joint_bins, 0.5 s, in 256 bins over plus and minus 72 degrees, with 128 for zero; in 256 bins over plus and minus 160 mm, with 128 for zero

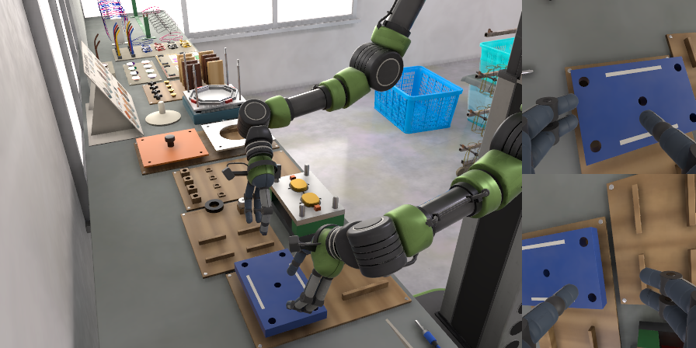R joints -5 21 63 58 -74 83, 629 -44 102, 17 28 -94, -3 -96 -29, 62, tips 0 -40 146, 12 39 146, -12 38 146. L joints 9 16 68 57 -86 50, 629 166 97, 43 -29 -86, -28 -94 18, 61, tips 0 40 146, 12 -39 146, -12 -39 147. Torso joints 784. Base. Camera 888 746 737, -28 -81 -52, -94 34 -3

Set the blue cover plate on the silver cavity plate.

122 134 112 135 134 114 126 128 128 128 128 128 128 128 128 128 129 140 106 132 127 142 126 128 128 128 128 128 128 128 128 128 128 128 128 128
